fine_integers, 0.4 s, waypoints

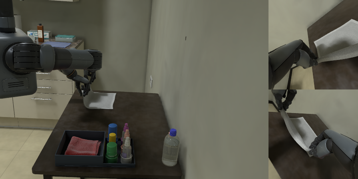R 445 186 838, 5 0 -100, 99 -13 5, 0, tips 16 37 124, 24 53 125, 6 51 125, -13 41 58. L 568 380 837, 2 -1 -100, -94 35 -2, 0, tips 17 -36 125, 24 -52 125, 6 -51 124, -13 -42 58. Base. Camera -63 -1188 1420, 50 79 -35, 85 -52 6
44540,18589,83834,23357,20513,494,0,1609,3701,12402,2404,5339,12507,560,5150,12546,-1340,4134,5770,56797,38046,83654,-17862,25753,-251,0,1668,-3602,12479,2391,-5220,12544,560,-5074,12432,-1341,-4162,5824,0,0,0

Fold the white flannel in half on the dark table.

46088,17443,85116,23357,20511,493,0,2119,7231,10621,2220,3615,11702,560,3414,11466,-1344,4268,5628,58346,36899,84927,-17852,25753,-259,0,2228,-7495,10600,2184,-3131,11609,560,-3594,11475,-1341,-4262,5624,-7,0,4
